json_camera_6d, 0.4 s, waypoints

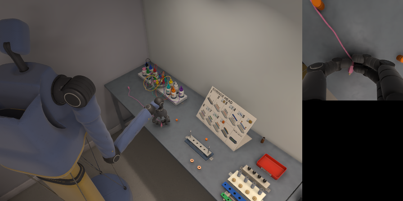R 89 196 1785, 11 71 70, 99 -12 -4, 1, tips 0 -14 159, 15 7 158, -15 13 160. Base. Camera 1402, -10 -71 -70
{"arm": {"position": [0.089, 0.196, 1.785], "rotation": [-0.054, -0.698, 0.715, 0.992, -0.117, -0.039], "gripper": 0.001, "thumb": [0.000, -0.014, 0.159], "index": [0.015, 0.007, 0.158], "middle": [-0.015, 0.013, 0.160]}, "base": [0.000, 0.000, 0.000]}

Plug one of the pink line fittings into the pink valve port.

{"arm": {"position": [0.086, 0.176, 1.771], "rotation": [-0.081, -0.698, 0.712, 0.989, -0.142, -0.027], "gripper": 0.000, "thumb": [0.000, -0.005, 0.154], "index": [0.015, 0.003, 0.156], "middle": [-0.015, 0.004, 0.156]}, "base": [0.000, 0.000, 0.000]}
